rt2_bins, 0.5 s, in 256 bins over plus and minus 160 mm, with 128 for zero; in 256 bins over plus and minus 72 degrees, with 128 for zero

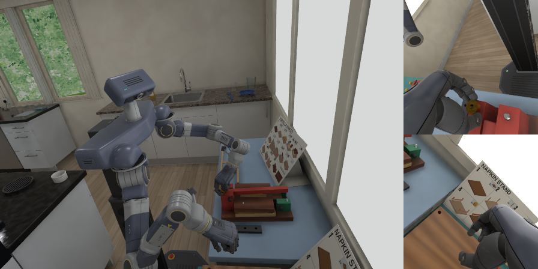R 414 -360 242, 0 0 -100, 99 17 0, 18, tips 15 24 125, 16 69 125, 7 44 74, -10 40 66, -22 39 59. L 381 34 141, 0 1 -100, 75 66 1, 23, tips 17 -30 124, 24 -67 126, 6 -69 125, -10 -42 57, -22 -42 51. Base. Camera 486 -847 887, -18 88 -43, 98 13 -13

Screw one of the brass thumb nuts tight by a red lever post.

0 128 129 128 128 128 128 208 128 128 128 128 128 128 128 128 128 128 128 128 128 128 128 127 129 128 128 128 231 200 128 128 128 128 128 128 128 129 128 128 128 128 128 128 128 128 128 128
